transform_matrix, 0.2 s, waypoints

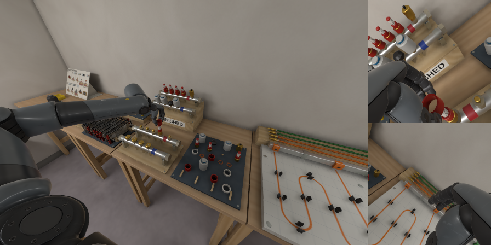R 401 -365 403, -1 0 -100, 100 0 -1, 96, tips 17 -13 122, 29 106 123, 6 107 125, -18 107 121. L 602 378 182, -1 0 -100, -100 7 1, 26, tips 16 -25 124, 26 -69 125, 6 -67 125, -14 -43 56. Base. Head 22 36. Camera 131 33 578, 75 30 -58, 37 -93 0
right matrix: 0.001 1.000 -0.006 0.401 1.000 -0.001 -0.002 -0.365 -0.002 -0.006 -1.000 0.403; gripper: 0.096; thumb: 0.017 -0.013 0.122; index: 0.029 0.106 0.123; middle: 0.006 0.107 0.125; ring: -0.018 0.107 0.121
left matrix: -0.066 -0.998 -0.009 0.602 -0.998 0.066 0.002 0.378 -0.001 0.009 -1.000 0.182; gripper: 0.026; thumb: 0.016 -0.025 0.124; index: 0.026 -0.069 0.125; middle: 0.006 -0.067 0.125; ring: -0.014 -0.043 0.056
base: 0.000 0.000 0.000
head: 0.384 0.621

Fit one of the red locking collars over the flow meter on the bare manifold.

right matrix: 0.001 1.000 0.000 0.402 1.000 -0.001 0.001 -0.364 0.001 0.000 -1.000 0.404
left matrix: -0.068 -0.998 -0.009 0.602 -0.998 0.068 0.002 0.378 -0.002 0.009 -1.000 0.158; gripper: 0.011; thumb: 0.019 -0.052 0.115; index: 0.024 -0.054 0.121; middle: 0.006 -0.055 0.120; ring: -0.013 -0.041 0.058
head: 0.378 0.630
